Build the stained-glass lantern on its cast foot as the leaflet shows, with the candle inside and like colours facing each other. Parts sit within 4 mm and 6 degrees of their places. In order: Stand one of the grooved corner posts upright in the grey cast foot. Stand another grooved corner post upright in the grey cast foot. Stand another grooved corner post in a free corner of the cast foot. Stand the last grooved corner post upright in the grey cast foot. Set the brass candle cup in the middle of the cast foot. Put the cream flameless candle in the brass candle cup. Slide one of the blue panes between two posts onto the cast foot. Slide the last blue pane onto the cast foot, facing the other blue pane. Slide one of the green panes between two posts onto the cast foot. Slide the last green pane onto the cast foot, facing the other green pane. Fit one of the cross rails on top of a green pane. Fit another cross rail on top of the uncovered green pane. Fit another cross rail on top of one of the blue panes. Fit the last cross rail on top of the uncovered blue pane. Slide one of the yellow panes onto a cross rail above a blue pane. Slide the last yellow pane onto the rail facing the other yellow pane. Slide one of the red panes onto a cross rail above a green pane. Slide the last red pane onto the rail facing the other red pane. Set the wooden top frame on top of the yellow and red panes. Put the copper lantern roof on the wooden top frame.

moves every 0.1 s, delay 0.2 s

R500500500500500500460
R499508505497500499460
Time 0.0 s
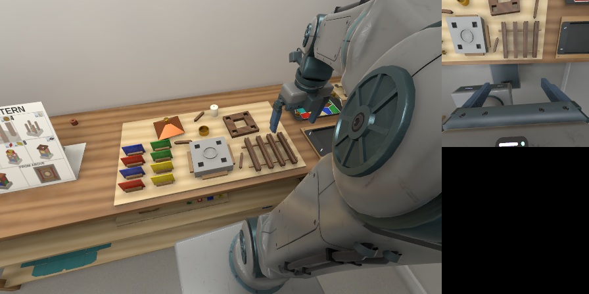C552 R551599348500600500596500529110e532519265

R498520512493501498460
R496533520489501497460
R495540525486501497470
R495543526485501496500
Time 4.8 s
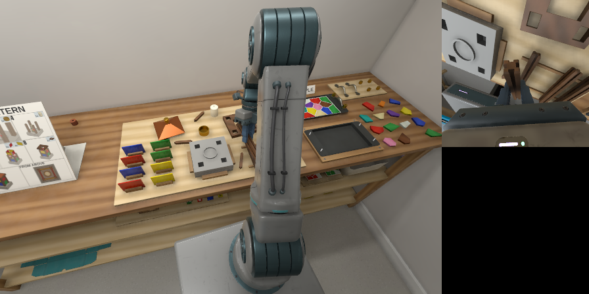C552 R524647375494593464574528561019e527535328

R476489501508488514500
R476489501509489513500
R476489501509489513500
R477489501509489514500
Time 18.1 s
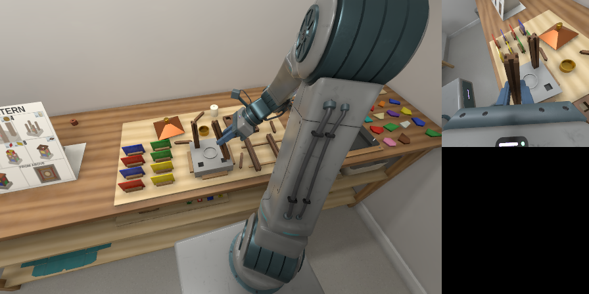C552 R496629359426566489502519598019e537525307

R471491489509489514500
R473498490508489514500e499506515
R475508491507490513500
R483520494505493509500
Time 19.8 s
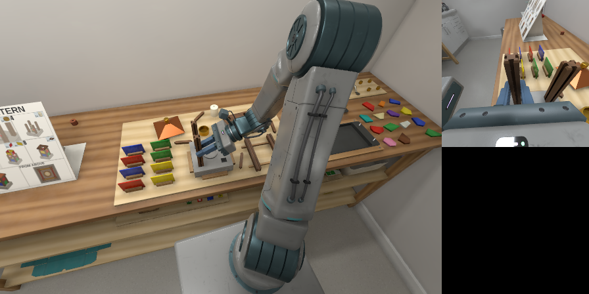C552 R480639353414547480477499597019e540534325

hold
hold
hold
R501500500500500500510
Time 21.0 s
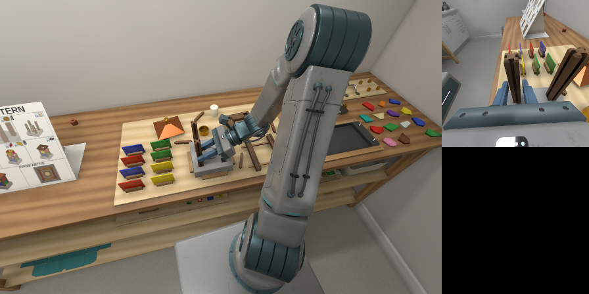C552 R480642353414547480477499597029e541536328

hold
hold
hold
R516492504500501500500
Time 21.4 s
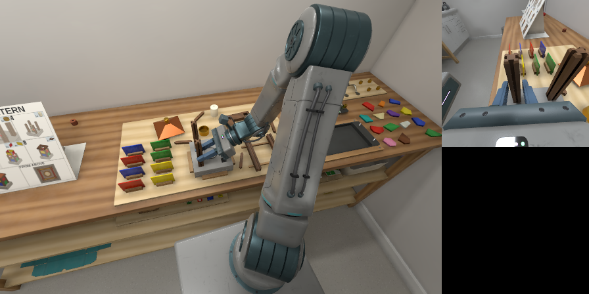C552 R480642353414547480477499597029e541536328

R532484508499502499500
R547480513497504496500
R549484515495506492500
R542492515493509488500
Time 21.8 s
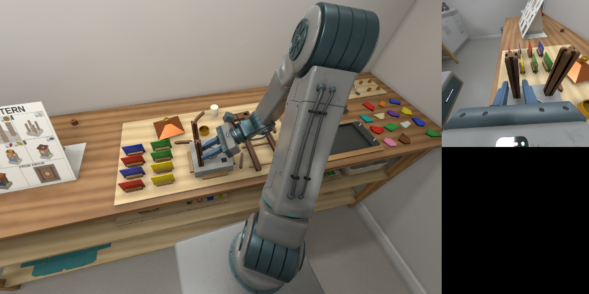C552 R488638356414548481478500598029e543533323

R532500513492511486500
R524506512491512486500
R521508512491512486500
R520509511491512486500
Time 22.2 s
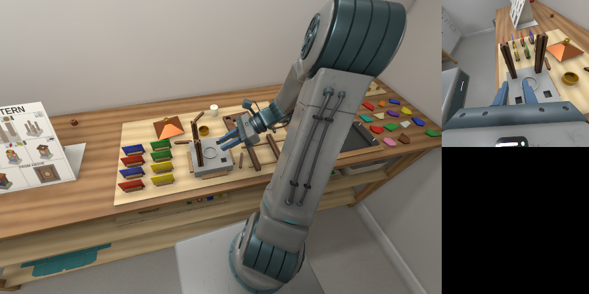C552 R504636361421560486492512599029e543530317

R520508510491512485500
R520508510491512485500
R520508511491512485500
R520508510491512485500
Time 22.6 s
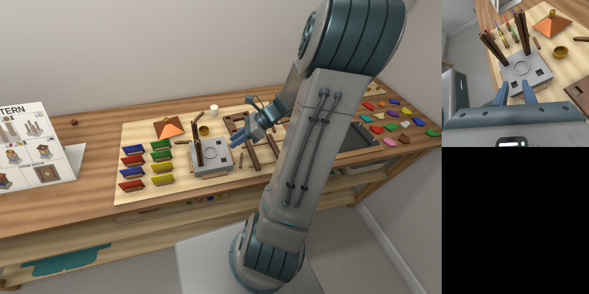C552 R512639365432573490512525596029e540529316

R521508510491512485500
R521508509491512485500
R521508509491512486500
R521507509491512486500
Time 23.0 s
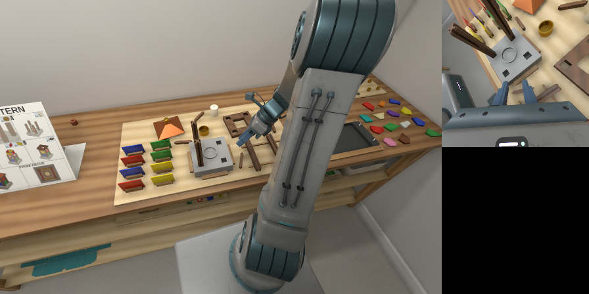C552 R520642370446584491534531589029e538529317

R521507509491512485500
R521507509491512485500
R521507509491512485500
R521507508491512485500
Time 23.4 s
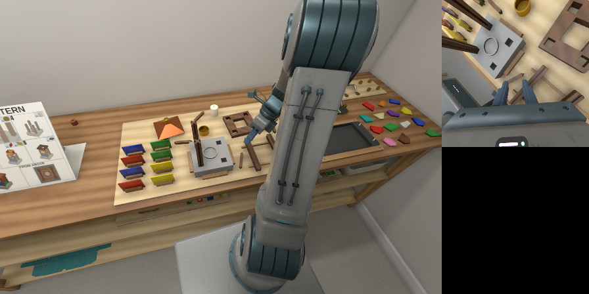C552 R529645373462592487555533577029e534531320

R521507508491512485500
R521506508491512485500
R521506508491512486500
R521506508491512486500
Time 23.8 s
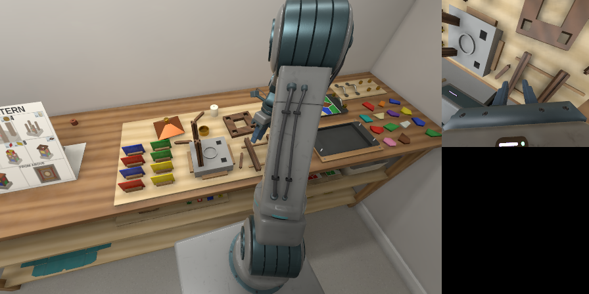C552 R537648377479596480573529562029e531534326

R521506508491512485500
R521505508491512485500
R520505507491512485500
R520505507491512486500
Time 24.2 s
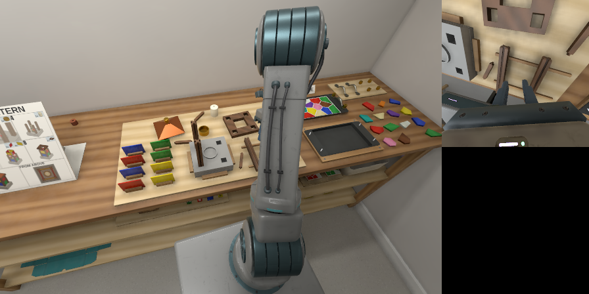C552 R547650380496595469588518543029e527539334

R519505507491512486500
R517504506492510488500
R514503505494508490500
R508502503497504494500
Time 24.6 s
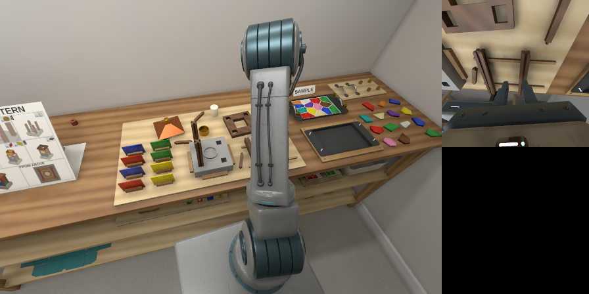C552 R553652383506591459596506528029e523547343

hold
hold
R500500499500500500500
hold
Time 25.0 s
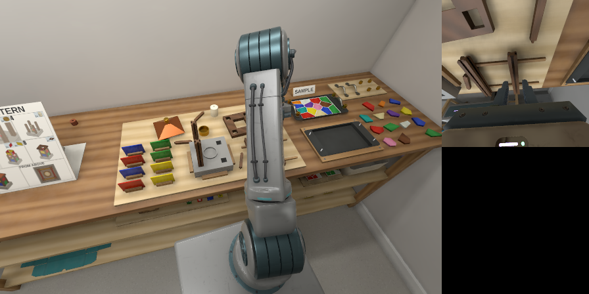C552 R556653384510588455597500523029e522550345

R500506496
R501517491
R503526486
R503528485
R503522488
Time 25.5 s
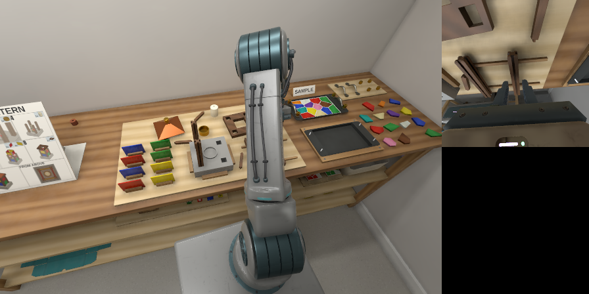C552 R557657382510588454597500523029e522551346

R501513493
R501505497
hold
hold
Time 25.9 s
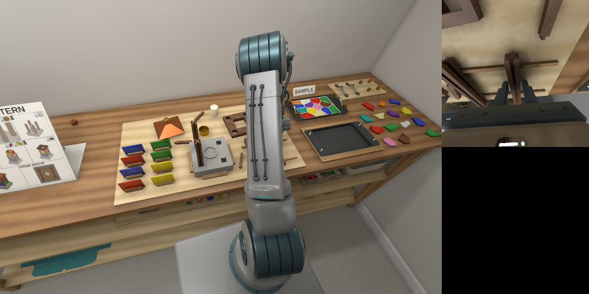C552 R557665377510588454597500523029e523553347

R500500500500500500480
hold
hold
hold
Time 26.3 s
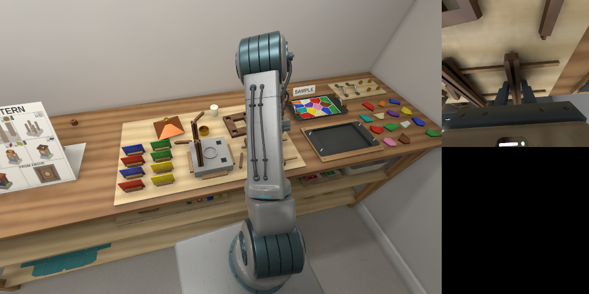C552 R557665377510588455597500523019e523553347

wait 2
R499484501501499502500
R496469501502498503500e499481483
R490468501505494507500e501476478
R483480501507491511500
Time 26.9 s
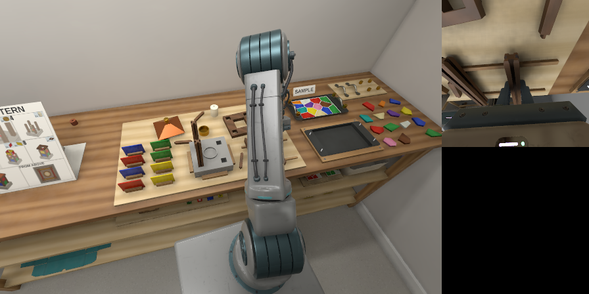C552 R557659378509589456597502524019e523549344

R480488503508489513500
R481490503508489514500
R480490502508488514500
R480491502508488514500
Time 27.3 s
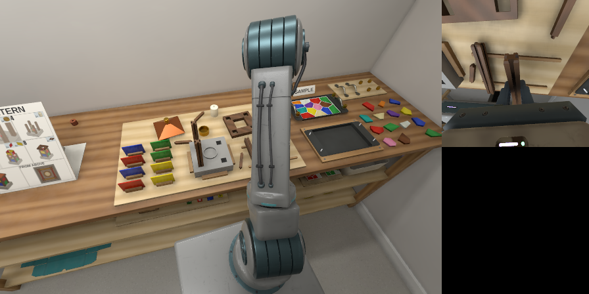C552 R550653379500594466591514538019e526541336

R480490502509489514500
R480490502509489514500
R479490502509489514500
R479490502508489514500
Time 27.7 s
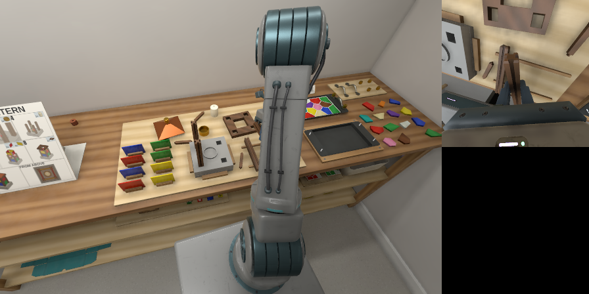C552 R542649379486596476580525555019e530536329

R480489502508489514500
R480489502509488514500
R479489501509488514500
R479489501509489514500
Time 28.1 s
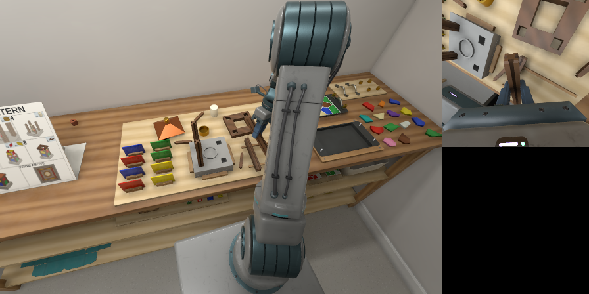C552 R534645380471594484564532570019e534533324

R480489501508489514500
R480489501508489514500
R479489501508489514500
R479489501509489514500
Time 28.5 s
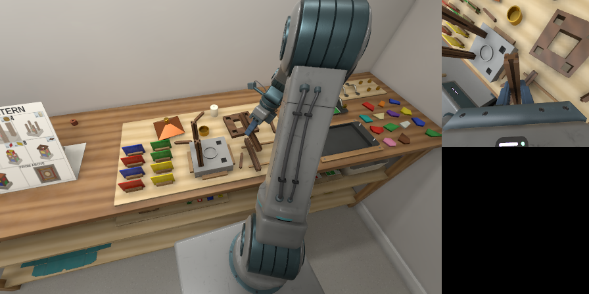C552 R525640380455589489546533583019e537531321

R480488501509488514500
R480488501508488514500
R480488500508489514500
R480488500508489514500
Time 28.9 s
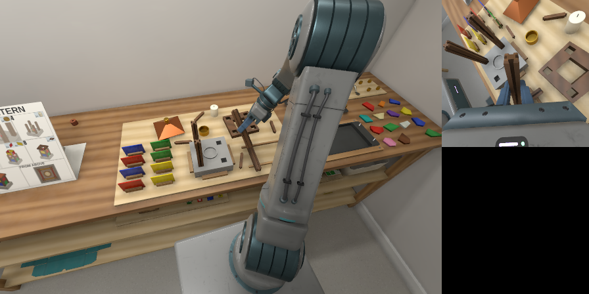C552 R517636381441580491525529592019e540531321

R480488500509489514500
R480488500509488514500
R480488500509489514500
R481487499508489514500
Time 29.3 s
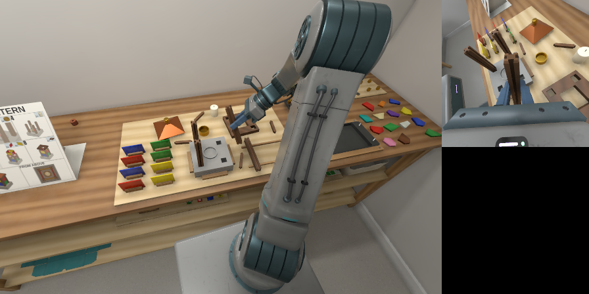C552 R509631381428568489505521598019e543532322

R481487499508489514500
R481489499508488514500
R482499499508489513500e504511515
R484511499507490512500
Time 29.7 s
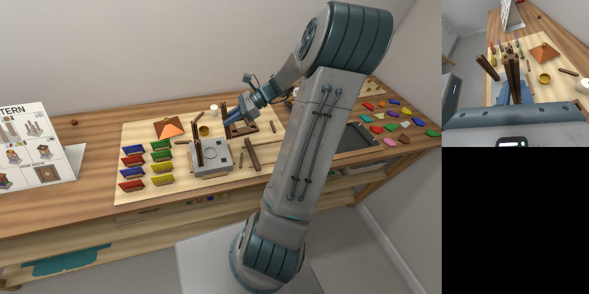C552 R501626380418555484487508599019e545535325

R490520500505494508500
R495523500
R499516500
hold
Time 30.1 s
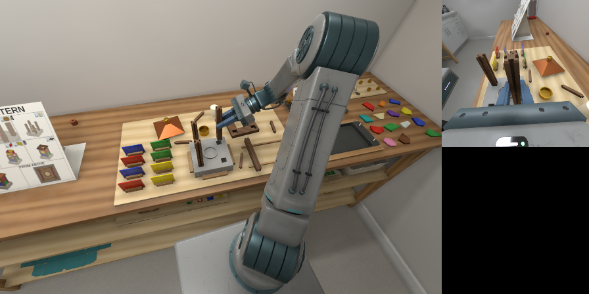C552 R497632380414546480477499597019e548541332

R500501500
hold
hold
R500504500
R500508500
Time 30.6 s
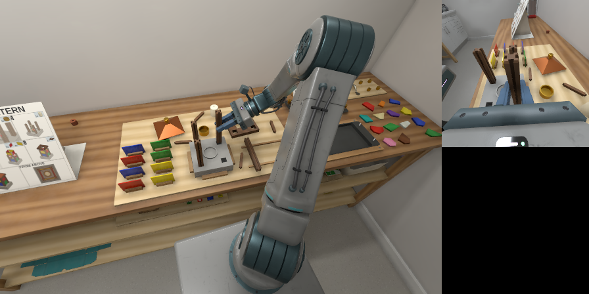C552 R497634380414547480477499597019e548541333

R500512500
R500513500
R500515499
R500515500
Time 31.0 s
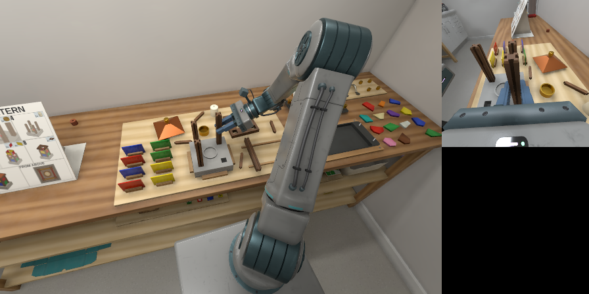C552 R497639380414547480477499597019e549543335

R500511500
hold
hold
R500501499500500500510
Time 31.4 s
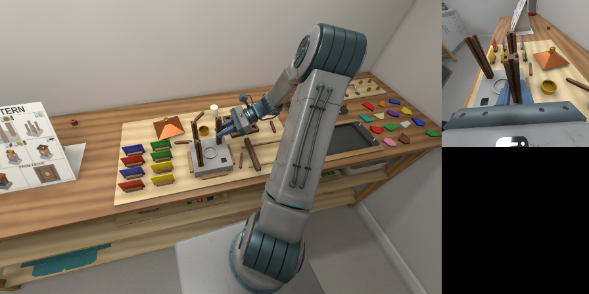C552 R497642380414547480477499597019e550546338

hold
hold
hold
hold
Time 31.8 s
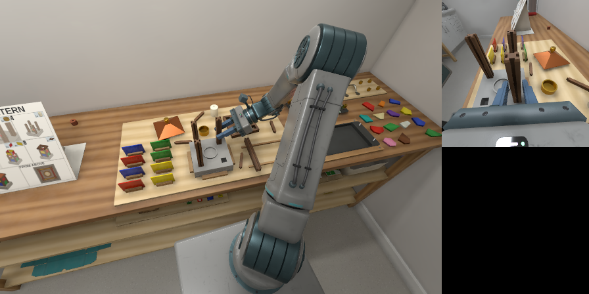C552 R497643380414547480477499597029e550546338

hold
hold
hold
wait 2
R515492504499500499500
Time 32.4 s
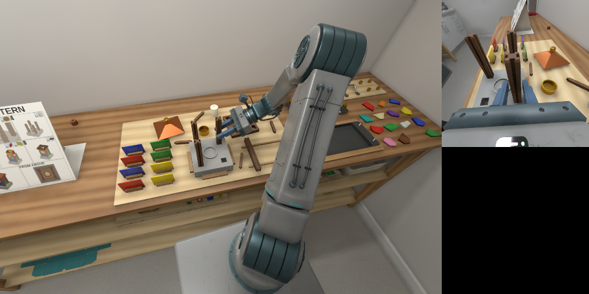C552 R497643380414547480477499597029e550546338

R529485507498501498500
R536485508496505494500
R530492505494509490500
R519499503492511486500
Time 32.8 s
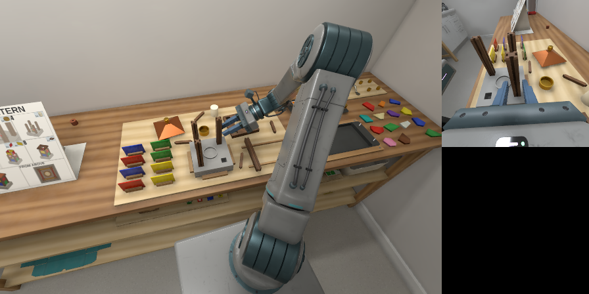C552 R505638382415549481480503598029e551544335

R511505501491512485500
R507508500491512486500
R507508500491512486500
R508507500491512486500
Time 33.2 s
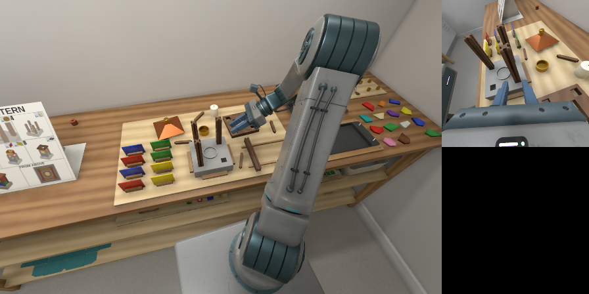C552 R512639383423563487497517599029e547539330

R508506500492511485500
R508507499492511485500
R508507499491512486500
R507507499491512486500
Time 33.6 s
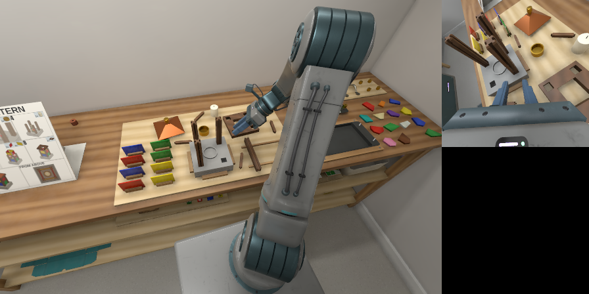C552 R515642383435576491517527595029e542536327

R508506499491512486500
R508506498491511485500
R508506498491511485500
R508506499491512486500
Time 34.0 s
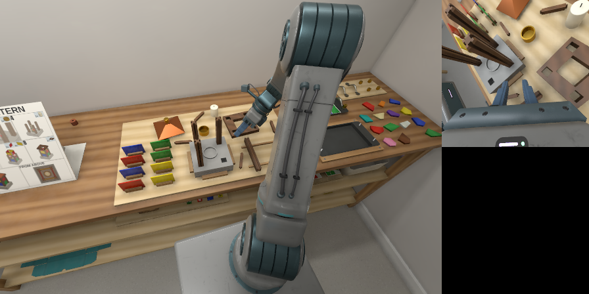C552 R518645382450586490539533586029e536534326

R509506498491512486500
R509506498491512486500
R508505498491511485500
R508505497491512485500
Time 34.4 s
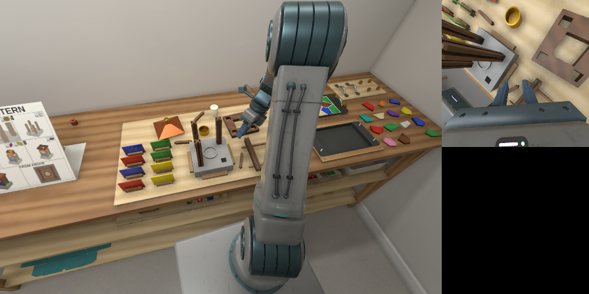C552 R521648382467593485561533572029e530534326

R508505497491512486500
R509505497492512486500
R508505498491511486500
R508505497491511485500
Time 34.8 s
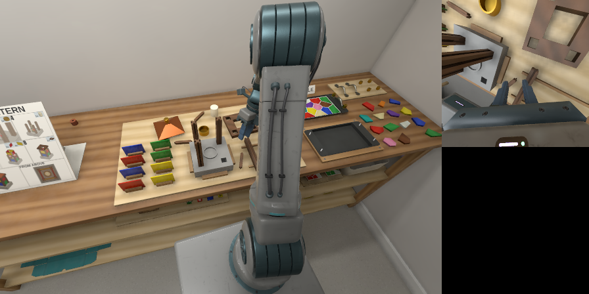C552 R524649381481596479576528559029e524535328

R508505497491512485500
R508504496491512486500
R508503497491512486500
R508504497491511486500
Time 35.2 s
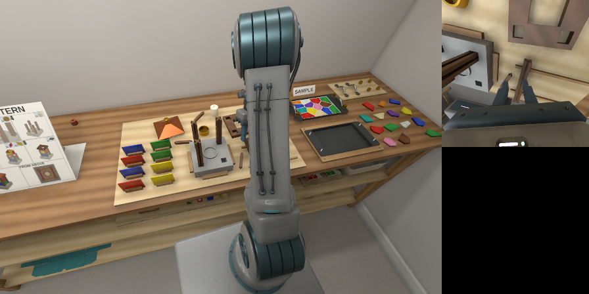C552 R528651379496595469589518542029e518539332

R507504497492511486500
R506503497493510488500
R505502498494508491500
R503501498496504495500
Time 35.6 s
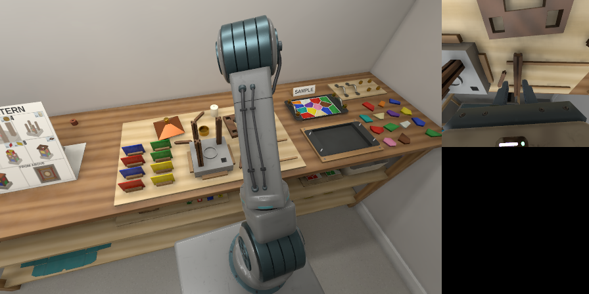C552 R530653378507590458596504527029e512543337

hold
R500500499
R500500500500500500500
hold
